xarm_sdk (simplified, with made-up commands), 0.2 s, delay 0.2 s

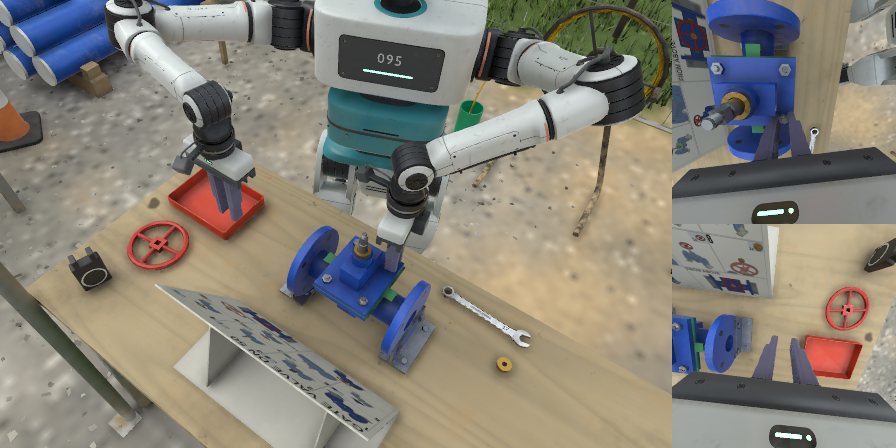R 419 -253 212, 0 0 -100, -37 -93 0, 24. L 424 86 166, 0 0 -100, -98 21 0, 16. Base. Camera 991 87 962, -61 -13 -78, -24 97 3
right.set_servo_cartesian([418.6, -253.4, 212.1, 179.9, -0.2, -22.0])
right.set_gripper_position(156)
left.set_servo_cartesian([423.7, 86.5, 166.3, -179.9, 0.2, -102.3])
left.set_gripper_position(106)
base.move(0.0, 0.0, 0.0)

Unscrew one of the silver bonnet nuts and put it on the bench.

right.set_servo_cartesian([418.7, -253.4, 211.8, 179.9, -0.2, -22.0])
left.set_servo_cartesian([423.9, 85.6, 167.3, -179.9, 0.2, -102.3])
left.set_gripper_position(206)
base.move(-0.2, 0.0, 0.0)
